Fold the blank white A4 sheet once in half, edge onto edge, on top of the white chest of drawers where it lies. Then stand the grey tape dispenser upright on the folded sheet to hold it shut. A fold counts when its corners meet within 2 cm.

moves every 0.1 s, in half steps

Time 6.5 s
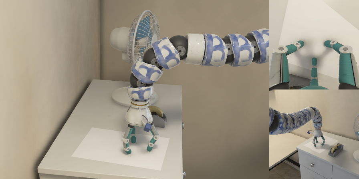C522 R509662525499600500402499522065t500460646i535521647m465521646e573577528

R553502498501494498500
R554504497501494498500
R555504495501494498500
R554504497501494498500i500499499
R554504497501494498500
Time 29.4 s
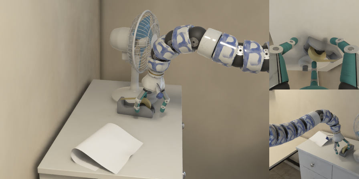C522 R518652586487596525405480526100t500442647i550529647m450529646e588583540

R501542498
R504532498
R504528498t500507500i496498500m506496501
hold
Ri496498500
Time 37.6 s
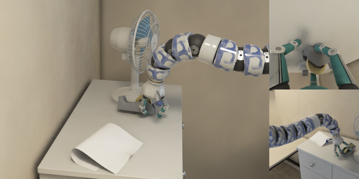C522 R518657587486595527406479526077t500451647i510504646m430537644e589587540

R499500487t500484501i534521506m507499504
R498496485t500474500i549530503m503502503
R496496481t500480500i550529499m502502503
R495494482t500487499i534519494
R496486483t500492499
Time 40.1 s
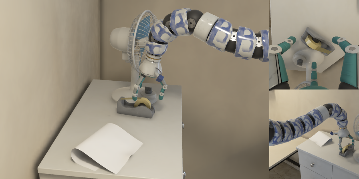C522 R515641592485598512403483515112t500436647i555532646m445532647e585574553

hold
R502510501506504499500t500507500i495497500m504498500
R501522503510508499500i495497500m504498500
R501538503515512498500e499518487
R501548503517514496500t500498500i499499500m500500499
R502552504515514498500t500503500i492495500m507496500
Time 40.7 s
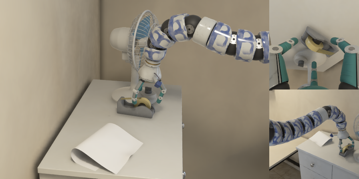C522 R515646593487597519403483520102t500442647i551529646m448530647e585577552

R503552499513510499500t500501500i499499500m502499500
R501550498510508499500t500505500i491495500m509495500
R503548499507506500500t500499500i503502500m499501500
R504542498t500499500
R503534495504502500500
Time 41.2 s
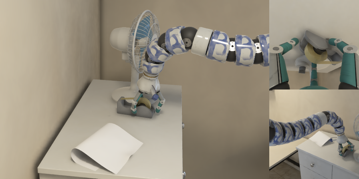C522 R515656593489596526405483524095t500443647i548527647m452528647e584582551

Rm498501500
R502508497
hold
Rt500506500i495497500m504498500
hold
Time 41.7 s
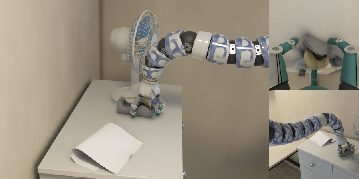C522 R515659593489596527405482524098t500443647i549528646m451529647e585584550

Rm504498500
Ri495497500m504497500
Ri495497500m504497500
Rt500504500m504497500
Ri496498500m504498500
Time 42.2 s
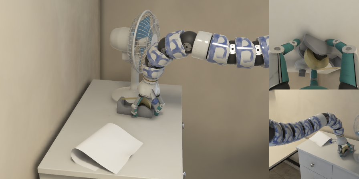C522 R515659593489596527405482524083t500449647i542524646m457525647e585584550

Rt500505500i496498500m504498500
Rt500505500i496498500m504498500
Rt500505500i496498500m504498500
Rt500499500i496498500m504497500
R501498498t500499500i500499500m504497500
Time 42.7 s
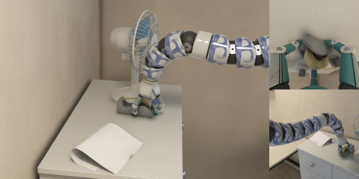C522 R515659593489596527405482524073t500454647i538522647m462522647e585584550

Rm504497500
Rm505498500
Rt500506499i492496499m507497499
Rt500516497i480489495m518491495
Rt500525494i469483489m528484489
Rt500526493i468483487m530483486
Rm530484487
Rt500524494
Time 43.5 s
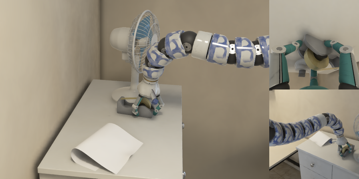C522 R515659593489596527405482524066t500456646i535520646m466518646e585584550

hold
hold
R502486497
R502472494
R502454485500496500500
R503440473500490500500
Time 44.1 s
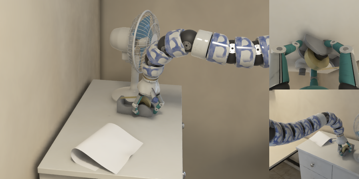C522 R515658593490596527405483524066t500456646i536520646m466519646e585583549

R505432451498480499500
R508434432497472498500
R503446417495462497500
R498458411496456495500
R488470411498452496500
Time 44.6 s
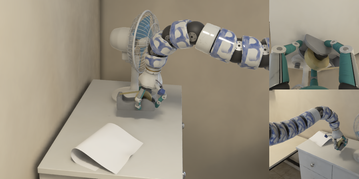C522 R515646580487597522401485505066t500456646i536520646m466519646e586579538

R481480414497450498500e502478468
R477486414497450498500e501480472
R475490417496450500500e495490478
R472488418497448501500e496492476
R472492418496448502500e495494482
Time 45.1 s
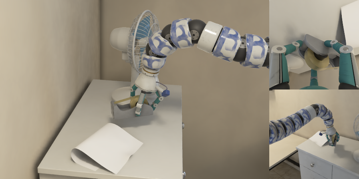C522 R510644563483597514405488471066t500456646i536520646m466519646e586576531

R472492418496448502500e496494483
R472492418496448502500e495500482
R472492418498448503500
R472494418498448506500
R472494418498448506500
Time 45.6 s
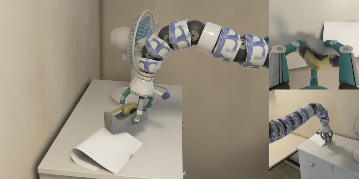C522 R504643547478597506422486439066t500456646i536520646m466519646e584575528

R473494419498450506500e494500484
R473494419500450507500
R472494421499450509500
R472500421499450509500t500523494i469484487m530485487
R476506430499456509500
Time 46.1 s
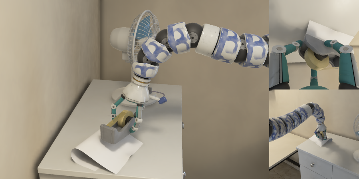C522 R498644531474597498448484416066t500456646i536520646m466519646e583574525

R483522449500468507500
R491534470
R489538491498494503500
R483534501498502503500
R473524504497506501500
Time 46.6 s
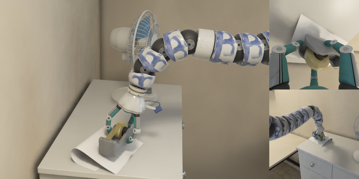C522 R494651525472596494461483410066t500456646i536520646m466519646e580575528

R469514508499508502500
R465506511499508502500
R464504508499508502500
R463500510499508502500
R466502509497508501500
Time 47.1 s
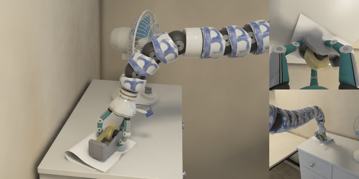C522 R487654527472596496456484412066t500456646i536520646m466519646e572571535

R469502508497508501500i468485487
R471500508499508502500
R485504502
R489500502
hold
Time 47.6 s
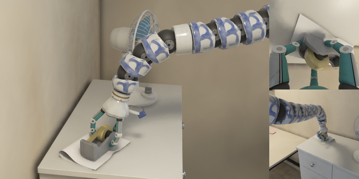C522 R481656528472596497452483414066t500457646i536520646m466519646e564566537

hold
hold
R504496498497500501500
hold
hold
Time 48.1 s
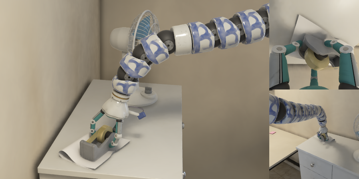C522 R481657529472596497452483414066t500457646i536520646m466519646e564566537

R502494497
hold
R502494497499500502500
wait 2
R503496499
R500498500
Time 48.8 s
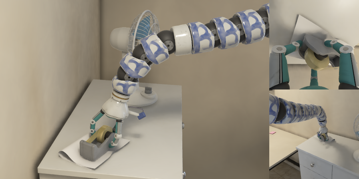C522 R481657529471596497452483414066t500457646i536520646m466519646e564566537

R497502501498498503500
R497502501
R500502500
R500500500i467486487
R500500500
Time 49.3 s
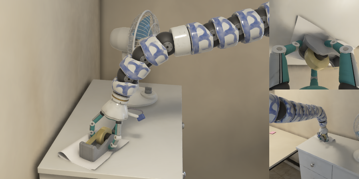C522 R480659529471595496453482414066t500457646i536520646m466519646e563567538

hold
hold
R503496499
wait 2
Rm531486487
hold
R501498498
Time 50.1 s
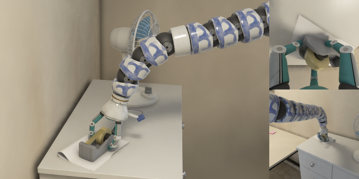C522 R480659529470595496453482414066t500457646i535521646m466520646e563567538

R501502498500500500500t500511498i483492495m517492495
Rt500499500i499500500m500499500
R502502497t500498500i502501500m498501500
Rt500496500i503501500m497501500
Rt500489500i509505500m489506500
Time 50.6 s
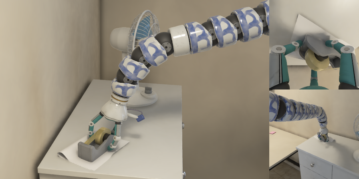C522 R480659529471595496453481414072t500455646i538522646m463521647e562566538

Ri510505500m488507499
Rt500493500i508504500
R504498498t500496501m496502500
Ri501500500m500500501
Rt500497501
R504492498m501500500
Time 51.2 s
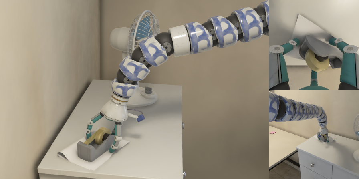C522 R480659529471595496453482414092t500447647i547527646m452527647e562566538

R503480499
R501462498
R501442498t500501500
R501428498
R505424496
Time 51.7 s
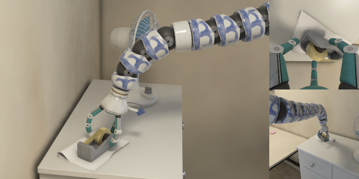C522 R480652529470595496453481414093t500445647i547527646m453527647e564564539

R509422494
R514418490
R525412483
R538412477e540492464
R542416475e542500449
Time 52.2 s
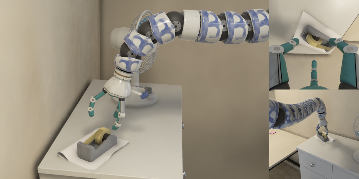C522 R483635527470595496453481414092t500445647i547527646m453527647e570560536

R542430475e535510437
R531448482e523510446
R520472487
hold
hold
